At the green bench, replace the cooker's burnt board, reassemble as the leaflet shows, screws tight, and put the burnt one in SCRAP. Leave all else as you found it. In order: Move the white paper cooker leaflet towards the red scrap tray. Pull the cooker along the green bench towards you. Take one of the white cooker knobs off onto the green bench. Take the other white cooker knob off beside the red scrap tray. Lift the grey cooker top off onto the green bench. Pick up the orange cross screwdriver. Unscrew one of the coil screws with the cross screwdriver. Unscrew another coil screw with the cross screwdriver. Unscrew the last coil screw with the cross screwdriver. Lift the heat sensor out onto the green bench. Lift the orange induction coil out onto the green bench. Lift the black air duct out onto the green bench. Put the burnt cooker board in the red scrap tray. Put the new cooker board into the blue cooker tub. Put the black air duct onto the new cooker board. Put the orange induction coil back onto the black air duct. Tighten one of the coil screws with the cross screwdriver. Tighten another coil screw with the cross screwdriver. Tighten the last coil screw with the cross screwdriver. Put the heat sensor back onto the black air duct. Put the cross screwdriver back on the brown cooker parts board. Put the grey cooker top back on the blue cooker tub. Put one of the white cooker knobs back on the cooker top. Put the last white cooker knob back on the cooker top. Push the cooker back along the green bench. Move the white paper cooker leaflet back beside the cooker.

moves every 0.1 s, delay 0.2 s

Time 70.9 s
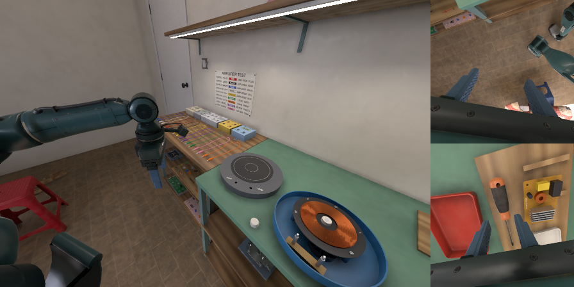C531 R672598285500600500577500564042e632544222 L456580333500600500517500402080e388534300

hold
hold
hold
hold
hold
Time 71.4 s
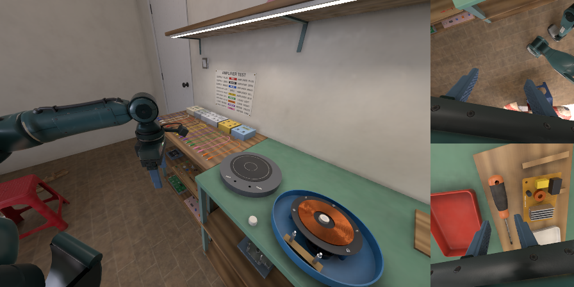C531 R672597285500600500577500564042e632544222 L456580333500600500517500402080e388534300

R502508497
R505517495501500500500
R504526495
R501531498
R500534499
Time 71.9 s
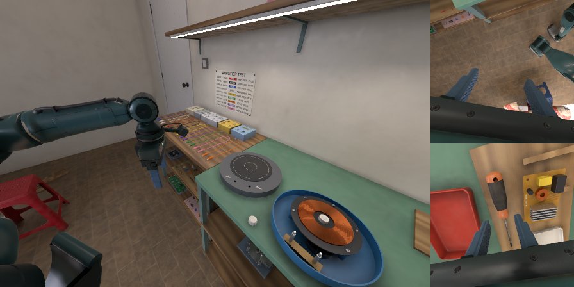C531 R674604284500600501577499564042e632546221 L456580333500600500517500402080e388534300

R500532500
R500523500
R500513500
R500505500
R500502500500499500460
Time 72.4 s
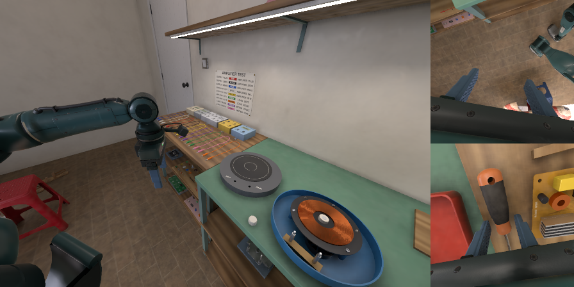C531 R674617284500600501577499564042e632551222 L456580333500600500517500402080e388534300

R500500500500499500460
R500499500500500500460
hold
hold
hold
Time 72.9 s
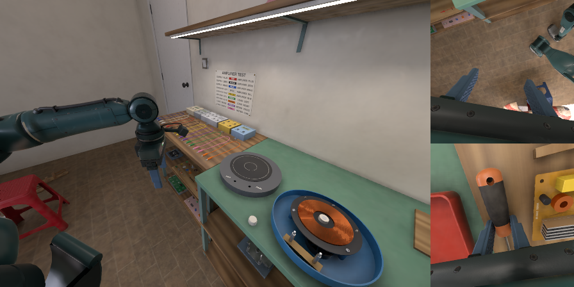C531 R674618284500600501577499564026e632551222 L456580333500600500517500402080e388534300

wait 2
R500498500
R500490500
R500481500
R500476500
R500478500
R500486500
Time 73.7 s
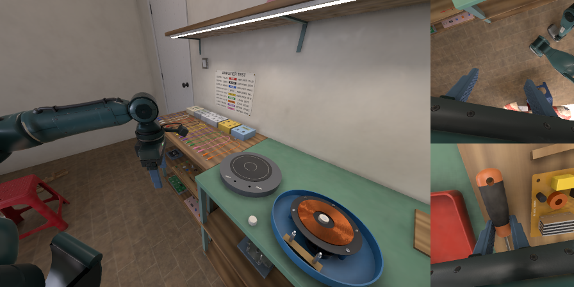C531 R674612284500600501577499564026e632549221 L456580333500600500517500402080e388534300

hold
hold
hold
R498473501 L519487498504516495475
R493449503 L538475496509531489500
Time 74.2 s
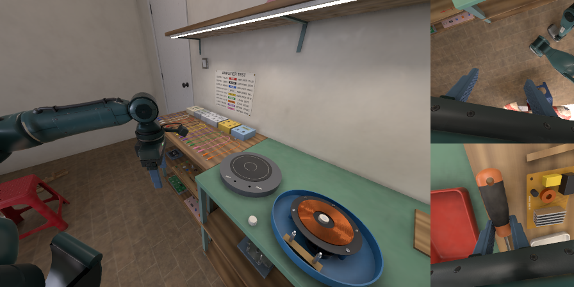C531 R674608284500600501577499564026e632548221 L456580333500600500517500402080e388534300

R475446507503498503500 L547468494511539486500
R455462511505495507500 L547468494510539487500
R442473515506493509500 L548468494510539487500e513488510
R436480517506493509500 L548468493511539486500e514487509
R434483517506493510500 L547467492511540486500
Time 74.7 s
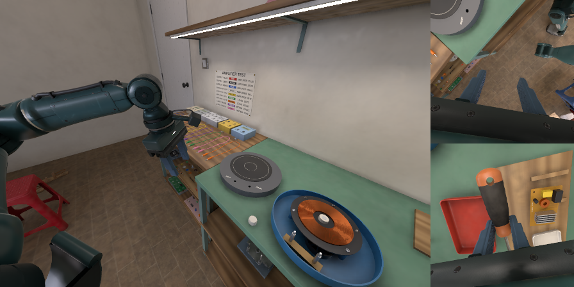C531 R661587287494600505574500568026e632543217 L476567331522597509463517409055e392530304

R435483517506493510500e500497499 L546468492510539486500
R434483518506493510500e499494501 L547468492510539486500
R434483518506493510500 L546468491510539486500
R433483517506493510500 L546467490511539486500
R434483517507493510500 L545467490511539486500
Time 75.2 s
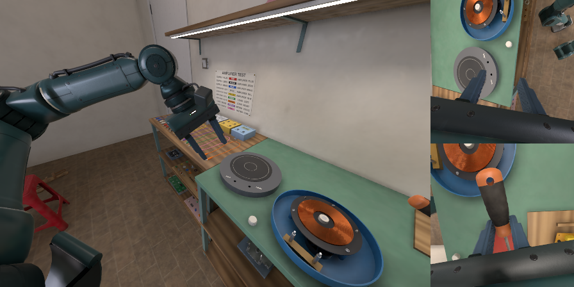C531 R627578295477596514564504577026e632541214 L500549327549587502421546459055e402524311

R434483517507493510500 L545468489511539486500e536496518
R434483517507493510500 L541470490510536487500
R434483517506493510500 L526481493506522492500
R433483517506493510500 L509493497502509497500
R433482517507493510500 L500499500
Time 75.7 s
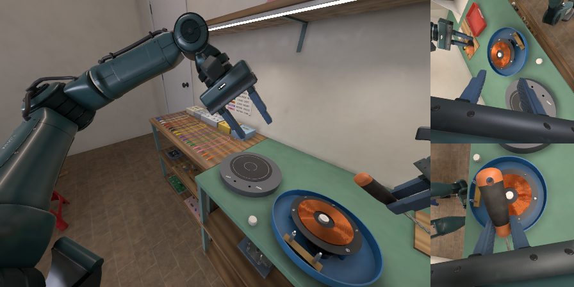C531 R589568304458588521552504585026e631540223 L523533322562575477429566525055e422523321

R433481516507493510500
R434482516507493510500e491496532
R434481517507493510500e488494535
R434481517507493510500
R439483515506494510500
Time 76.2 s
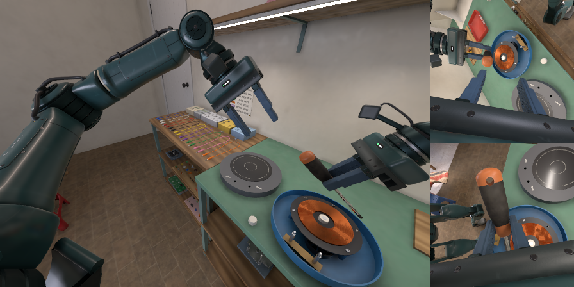C531 R555559312442578524540502592026e627538239 L524533322562575477430566526055e423523322

R461489509
R485495504502499503500
hold
hold
B500501499
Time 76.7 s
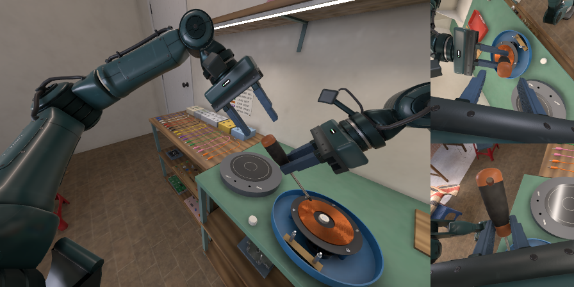C531 R538554316434571525534500594026e623538249 L524532322562575477429566526055e423523322

R499500500 B501502490
B502504474
B503506457
B504508443
B505510435
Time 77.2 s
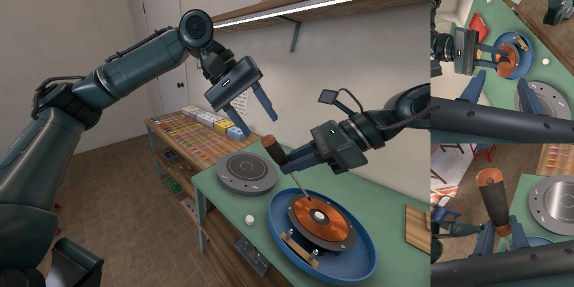C531 R538554316434571525534500594026e623538249 L524532322562575477430566526055e423523322

B506510433
B505509438
B504508448
B502506464
B501503482
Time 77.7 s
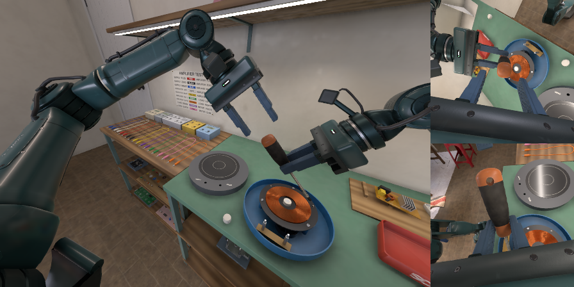C531 R538554316433570525535500594026e622538251 L524532322562575477429566526055e421523320

B501501489
B501503480
B501506461
B501508446
B501510436
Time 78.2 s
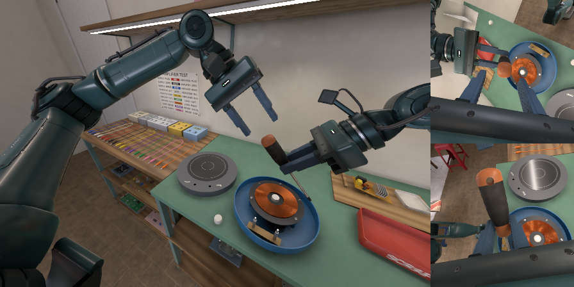C531 R538554316434571525534500594026e622538251 L524532322562575477429566526055e422523320

B502510433
B502510435
B501509444
B501507458
B500504475
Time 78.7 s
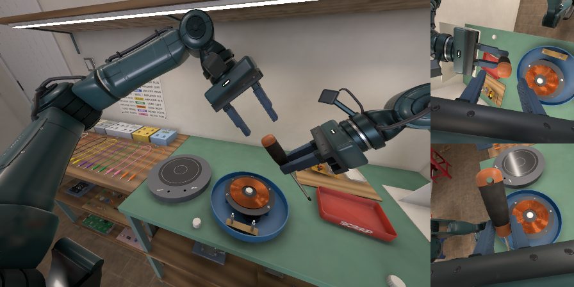C531 R538554316433570525535500594026e622538249 L524532322562575477429566526055e423523321

hold
hold
hold
hold
hold
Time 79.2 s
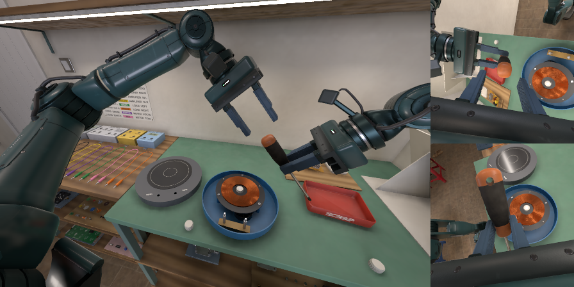C531 R538554316434571525534500594026e623538249 L524532322562575477429566526055e423523322

hold
L508510497
L516520494
L520525492
L519524492
L519524492
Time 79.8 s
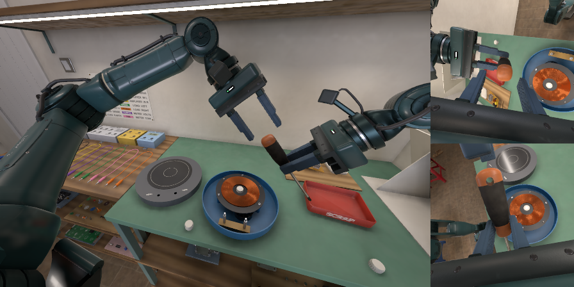C531 R538554316434571525534500594026e623538249 L527536321562575477429566526055e425525323

L518522493e509503503
L512514495e506502502
L504505498500500499460e501499500
L500500500500500499460e499500500
L499499500500500500460e499500500
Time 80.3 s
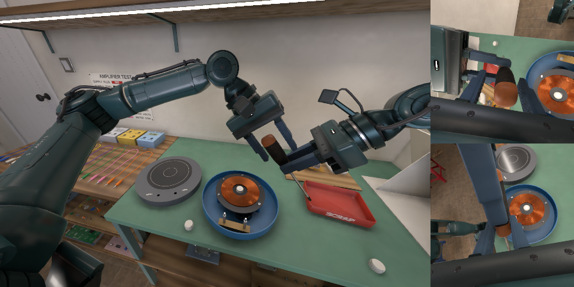C531 R538554316434571525534500594026e622538249 L536548317562575477429566526055e430527325

L500500500500500500460
L501500499500500500465
hold
hold
hold
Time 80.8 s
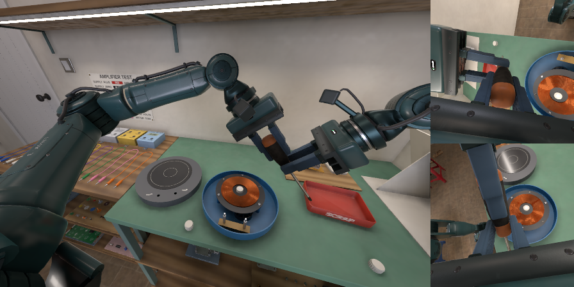C531 R538554316433570525534499594026e623538249 L536548317562575477429566526029e430528325

hold
hold
R499501500500500499530
hold
L500499500
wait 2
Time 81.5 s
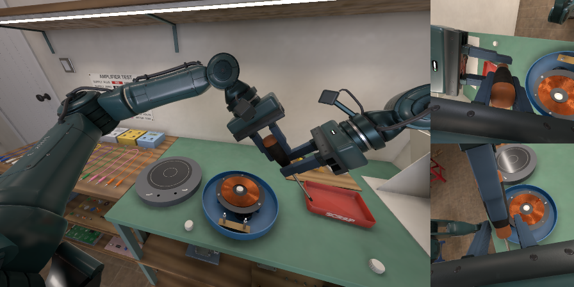C531 R538554316434571525534499594045e623538249 L536548317562575477429566526029e430528325

hold
R506495498
R517486494
R527482490499501500500
R532485486497503498500
R536498482494508494500 L500505503505508505500
